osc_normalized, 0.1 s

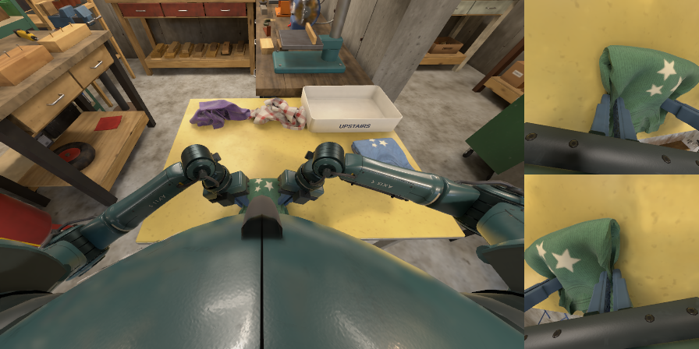R 351 -65 838, 1 37 -93, -2 -93 -37, 6. L 346 56 840, 2 -37 -93, 5 -93 37, 8. Base. Head 0 54. Camera 102 0 1324, 58 0 -81, 0 -100 0

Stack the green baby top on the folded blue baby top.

[0.003, -0.004, 0.039, 0.029, -0.001, -0.001, 0.94, 0.003, 0.003, 0.039, -0.025, 0.000, 0.000, 0.86, 0.000, 0.000, 0.000, 0.000, 0.000]
